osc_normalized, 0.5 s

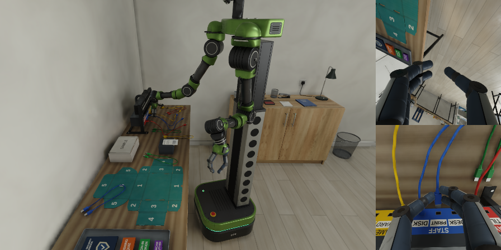R 514 -599 873, 11 -2 -99, 20 98 0, 8, tips 0 -14 144, 12 9 146, -12 11 147. L 282 427 991, 33 34 -88, -94 6 -33, 22, tips 0 20 146, 12 -19 147, -12 -19 147. Base. Camera 622 1220 1706, -21 -86 -46, -97 24 -1

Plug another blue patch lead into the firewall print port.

[-0.001, -0.003, -0.006, 0.000, 0.000, 0.000, 1.00, 0.000, 0.000, 0.000, 0.000, 0.000, 0.000, 0.000, 0.000, 0.000, 0.000, 0.000, 0.000, 0.000, 0.000, 0.000, 0.65, 0.000, 0.000, 0.000, 0.000, 0.000, 0.000, 0.000, 0.000, 0.000, 0.000, 0.000, 0.000]
